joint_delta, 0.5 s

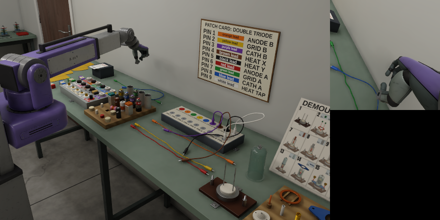R joints -9 92 150 -2 -48 -7, 805 131 201, 15 -8 -99, 96 26 12, 7, tips 18 29 104, 18 66 105, 6 36 86, -9 31 78, -18 32 69. Torso joints 714. Base. Camera -435 -1044 708, 70 56 -43, 63 -78 1

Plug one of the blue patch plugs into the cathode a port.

R489419586685464365500t500499500i500500500m500500500r500500499l500500501
